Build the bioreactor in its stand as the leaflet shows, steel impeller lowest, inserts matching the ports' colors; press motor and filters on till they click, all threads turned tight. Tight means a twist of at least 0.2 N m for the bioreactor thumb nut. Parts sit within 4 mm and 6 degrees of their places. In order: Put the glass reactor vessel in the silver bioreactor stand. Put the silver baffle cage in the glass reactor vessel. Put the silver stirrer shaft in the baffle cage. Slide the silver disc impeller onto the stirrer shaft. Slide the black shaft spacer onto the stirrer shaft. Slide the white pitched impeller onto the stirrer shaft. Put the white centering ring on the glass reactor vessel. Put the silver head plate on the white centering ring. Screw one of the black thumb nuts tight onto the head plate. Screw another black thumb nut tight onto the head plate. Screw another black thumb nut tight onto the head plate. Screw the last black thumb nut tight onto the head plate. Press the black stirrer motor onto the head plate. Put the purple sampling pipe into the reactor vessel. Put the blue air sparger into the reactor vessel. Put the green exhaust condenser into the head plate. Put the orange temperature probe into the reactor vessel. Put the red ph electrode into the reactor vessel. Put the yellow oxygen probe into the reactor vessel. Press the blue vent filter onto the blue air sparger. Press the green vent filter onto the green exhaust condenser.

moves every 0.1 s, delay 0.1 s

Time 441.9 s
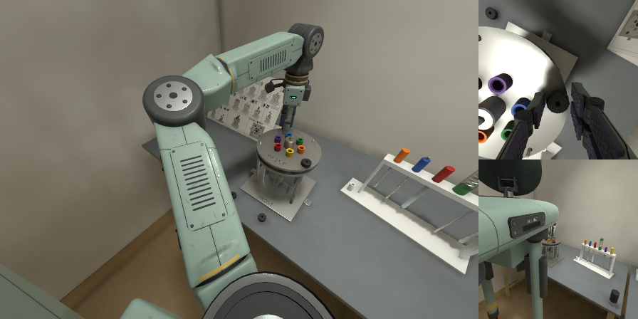C544 R541586381501600500511500599033e475539322 E522545

R500500500500486500500
R500500500500497500500
R500500501500499500500
hold
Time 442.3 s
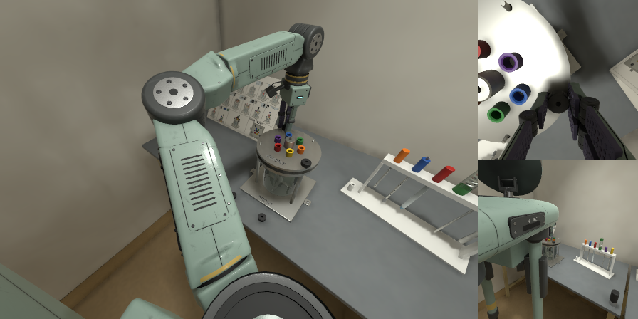C544 R541586381501600500480500598025e475538321 E522545

hold
hold
hold
R500500501501524500500
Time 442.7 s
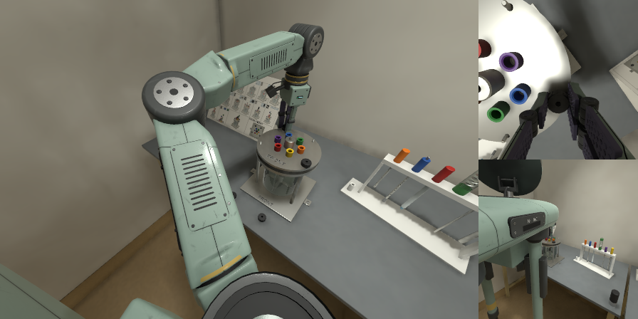C544 R541586381501600499479501598024e475538321 E522545

R500500501501547500500
R500500501501556500500
R500500501501555500500
R500500501501555500500
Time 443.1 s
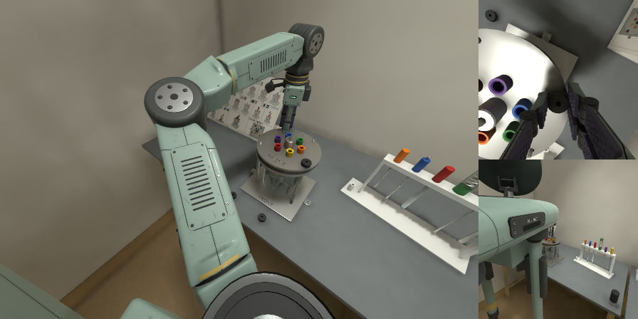C544 R541586381500600499534500594024e475541323 E522545

R500500501501555499500
R500500501501555499500
R500500501501556499500
R500500501500555499500
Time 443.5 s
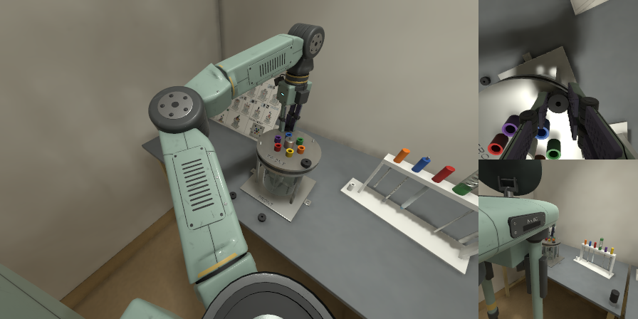C544 R541586381500600499593500538024e474546325 E522545

R499500501500555499500
R499500501501555499500
R499500500501556499500e498501500
R499500501500555499500
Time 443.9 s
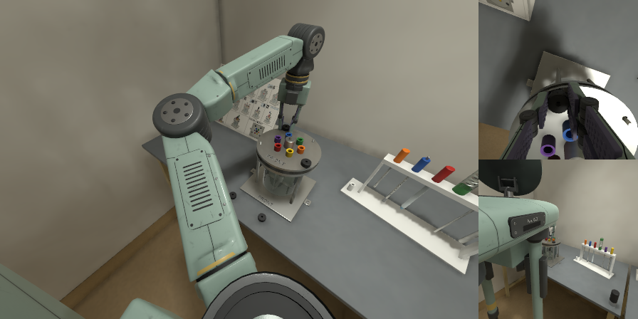C544 R541586381500600500590500457024e474550326 E522545

R499500501500557499500
R499500501500556500500e499499499
R499500501500556500500e500494498
R499500501500556500500
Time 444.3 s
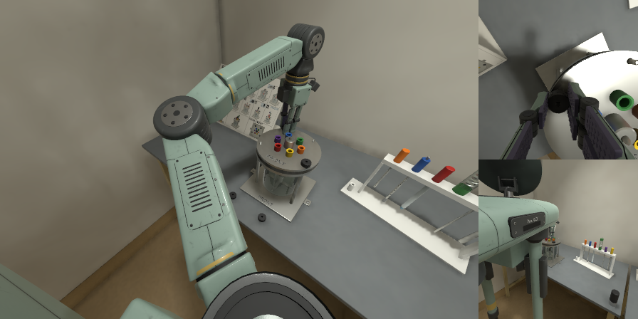C544 R542586381500600500529500404024e474550326 E522545

R499500501500556500500
R499500501500555500500e500497499
R499500501500555499500
R499500501500555499500
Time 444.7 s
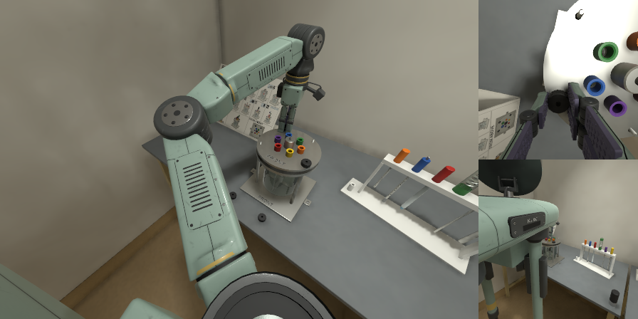C544 R542586381500600500448500415024e475550326 E522545

R499500501501556500500e499502500
R499500501501556500500e499493497
R499500501501556499500
R499500501500556499500
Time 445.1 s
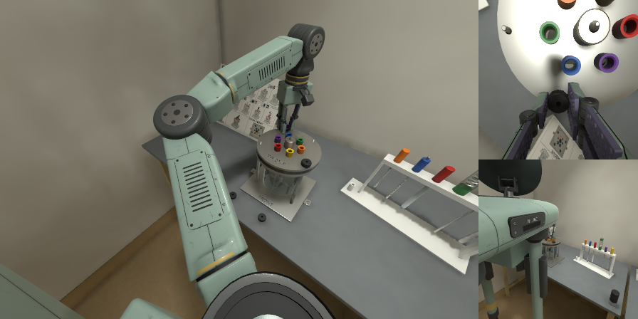C544 R542586381500600499402500481024e475550326 E522545

R499500501500551499510
R499500501500533499509
R500500501500515500500
hold
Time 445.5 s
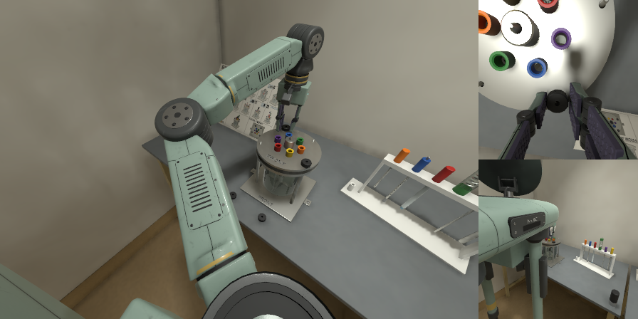C544 R541586381500600499413501549032e475552327 E522545

hold
hold
hold
hold
R500500499500477500500
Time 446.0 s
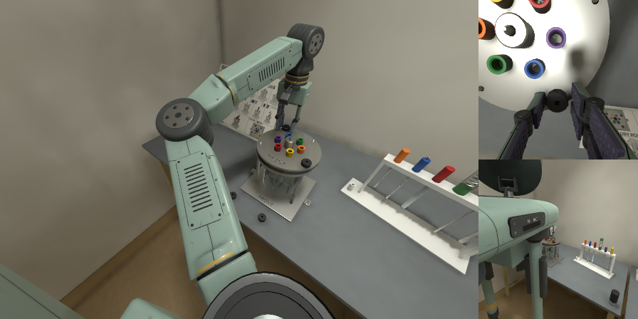C544 R541586381500600500415500552034e475552327 E522545

R500500499500453500500
R500500500500445500500
R499500500500444500500
R499500500500445500500
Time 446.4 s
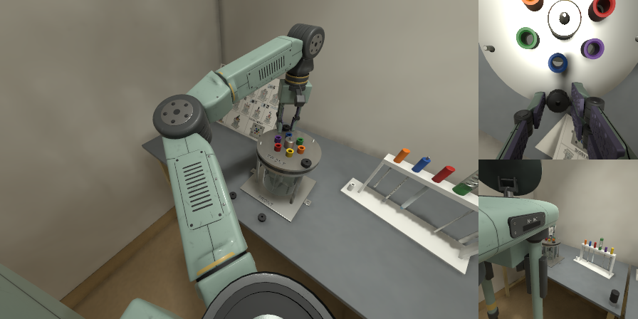C544 R541586381500600500401500490033e475550326 E522545

R500500500500445500500e499487495
R501500500500445500500
R500499500500445500500
R500500500500444500500
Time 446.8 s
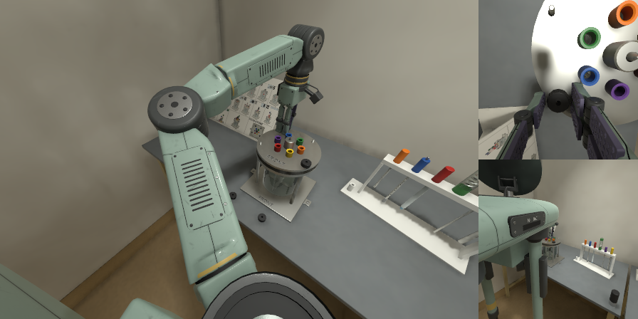C544 R541586381500600500441500419033e474545324 E522545

R500500500500445500500
R500500500500444500500
R499500500500444500500e500494497
R500500501500445500500e500500499
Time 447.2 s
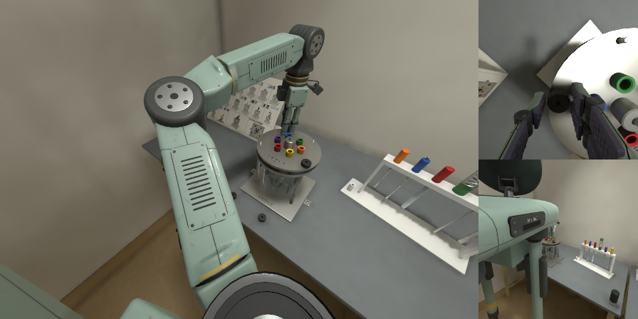C544 R541586381500600500521500402033e475541322 E522545

R500500501500445500500
R500500500500445500500e499502501
R500499499500445500500
R500500500500445500500e499501500
